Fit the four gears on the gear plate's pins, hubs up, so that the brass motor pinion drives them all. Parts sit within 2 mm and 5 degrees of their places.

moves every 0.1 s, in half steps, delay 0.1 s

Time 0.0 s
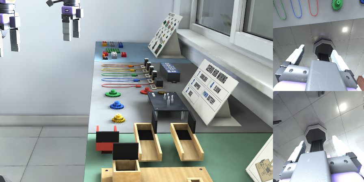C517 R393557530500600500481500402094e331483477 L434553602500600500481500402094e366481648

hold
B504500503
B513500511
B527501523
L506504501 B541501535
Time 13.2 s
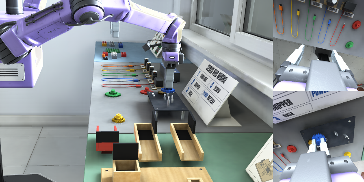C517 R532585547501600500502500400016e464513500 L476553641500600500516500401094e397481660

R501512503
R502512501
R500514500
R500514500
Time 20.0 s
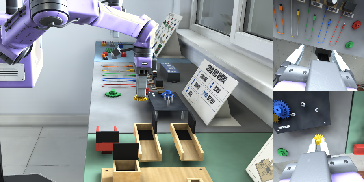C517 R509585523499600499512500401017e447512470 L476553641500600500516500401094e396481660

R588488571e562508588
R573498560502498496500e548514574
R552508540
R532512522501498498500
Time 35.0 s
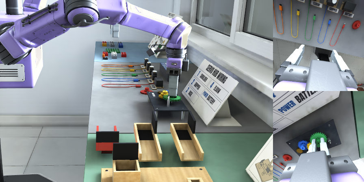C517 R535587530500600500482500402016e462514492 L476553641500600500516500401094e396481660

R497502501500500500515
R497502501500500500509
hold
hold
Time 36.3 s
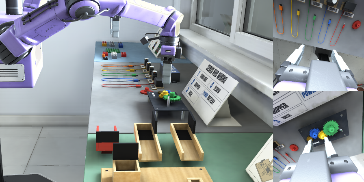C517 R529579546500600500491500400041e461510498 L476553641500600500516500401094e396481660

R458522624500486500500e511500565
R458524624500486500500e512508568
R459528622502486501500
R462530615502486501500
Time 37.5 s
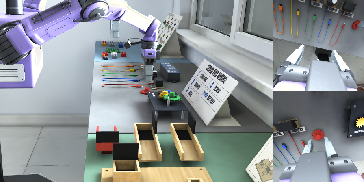C517 R515591588500600500510500400041e464513525 L476553641500600500516500401094e396481660

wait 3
R502516501
R502534501e511520501
R502550501
R502550501
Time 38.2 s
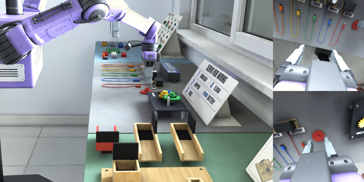C517 R515594589500600500510500400041e465514525 L476553641500600500516500401094e396481660

R500540500
R500524500
R500510500
R500502500
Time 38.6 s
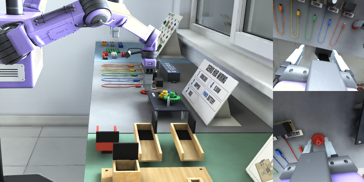C517 R515601589500600500510500400041e466518526 L476553641500600500516500401094e396481660

hold
R500500500500500500460
R500500500
hold
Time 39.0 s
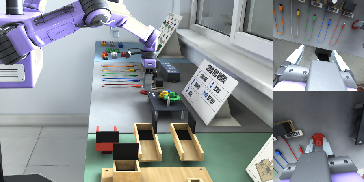C517 R515601589500600500510500400017e466518526 L476553641500600500516500401094e396481660

hold
hold
hold
R500486500
R501472494
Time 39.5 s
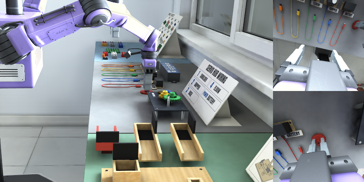C517 R515601589500600500510500400017e466518526 L476553641500600500516500401094e396481660

R505450476
R511438450500502500500
R519434418499504502500e490470433
R523440398499504502500
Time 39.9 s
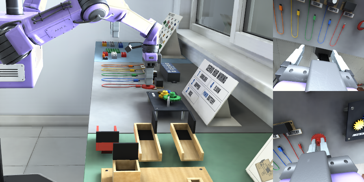C517 R516592583501600500509500400017e465514522 L476554641500600500516500401094e396481660

R527448384499504502500
R528454378499504502500
R529462376499506502500e483488421
R528468373e483496421
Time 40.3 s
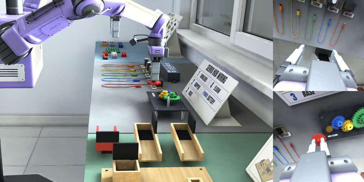C517 R521583563500600501506501400017e462509508 L476554641500600500516500401094e396481660

R528474373499504502500e484502423
R529478372500504500500e481504429
R530484374498506499500e482508436
R529490381e485512444
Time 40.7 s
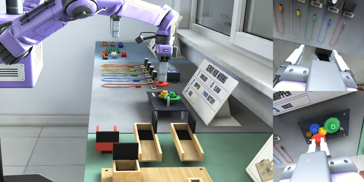C517 R526578541500600501504501400017e459509494 L476554641500600500516500401094e396481660

R524498396497504501500e489514455
R519508414499504502500
R513516442
R508520466
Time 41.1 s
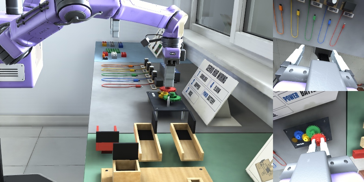C517 R530578523499600500501500400017e457511485 L476553641500600500516500401094e396481660

R503514488498502499500
hold
R500500500
hold
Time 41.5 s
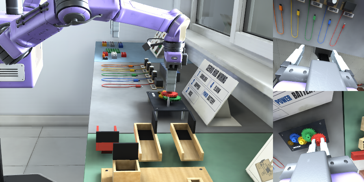C517 R531581521500600500500500400017e457512484 L476553641500600500516500401094e396481660

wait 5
R500502500
R497506501
R497510501
R497512501
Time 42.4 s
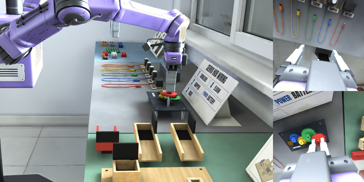C517 R531581521500600500500500400017e457512484 L476553641500600500516500401094e396481660

R498512499
R498512499
R500512500
R500512500
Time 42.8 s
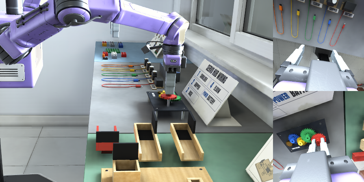C517 R531583521500600500500500400017e457513483 L476553641500600500516500401094e396481660

R500512500
R500512500
R500510500
hold
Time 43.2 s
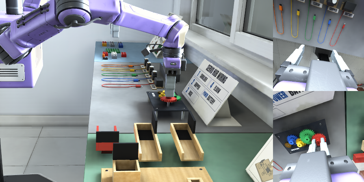C517 R531585520500600500500500400016e458513483 L476553641500600500516500401094e396481660

hold
hold
R500500500
hold
hold
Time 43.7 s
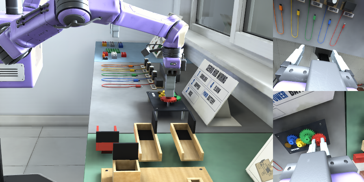C517 R531585520500600500500500400016e458514483 L476553641500600500516500401094e397481660

hold
hold
hold
R500500500500500500515
R500500500500500500509
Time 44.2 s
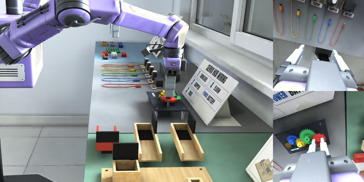C517 R531585520500600500500500400016e458513483 L476553641500600500516500401094e396481660

hold
hold
R500498500
R500488500
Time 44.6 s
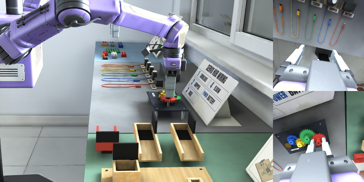C517 R531585520500600500500500400025e458513483 L476553641500600500516500401094e396481660

R499472502500500500540
R498448504500500500540
R495428506500500500540
R491412514501502498529
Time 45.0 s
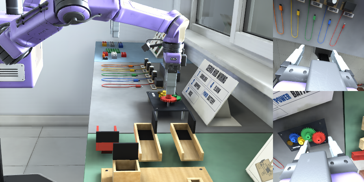C517 R531580521500600500500500400076e457512484 L476553641500600500516500401094e396481660

R486410520e482468509
R482420524500500500500
R481440526
R485460522
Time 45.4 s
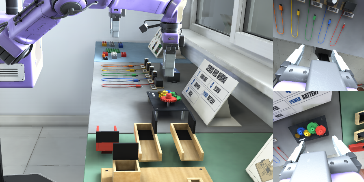C517 R528565524501600500499500400094e454506485 L476553641500600500516500401094e397481660

R490476517
hold
hold
hold
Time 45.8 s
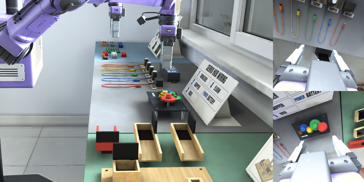C517 R526560527500600500500500400094e452503487 L476553641500600500516500401094e397481660

hold
hold
hold
hold
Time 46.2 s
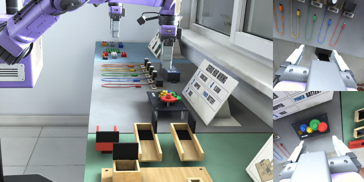C517 R526560527500600500500500400094e452503487 L476553641500600500516500401094e396481660

hold
hold
hold
hold
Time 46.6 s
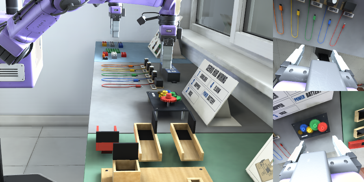C517 R526560527500600500500500400094e452503487 L476553641500600500516500401094e396481660

done
